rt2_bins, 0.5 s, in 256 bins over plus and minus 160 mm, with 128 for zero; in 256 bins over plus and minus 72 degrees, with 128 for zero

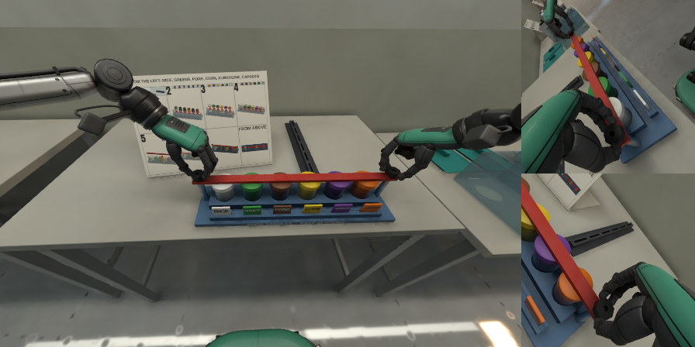R 467 -354 117, 0 0 -100, 90 43 0, 25, tips 15 27 125, 25 67 127, 6 66 127, -10 40 66, -21 39 59. L 475 138 119, -1 1 -100, 7 100 1, 23, tips 15 -28 124, 24 -68 125, 6 -65 125, -10 -40 64, -21 -39 58. Base. Head -2 34. Camera 161 -4 412, 72 -3 -70, -4 -100 1

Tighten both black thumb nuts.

0 128 128 128 128 128 107 236 130 147 119 126 121 123 127 123 123 128 128 124 128 129 125 128 129 128 128 128 92 235 129 123 126 128 131 127 127 130 127 128 128 125 128 127 125 128 128 128 128 128
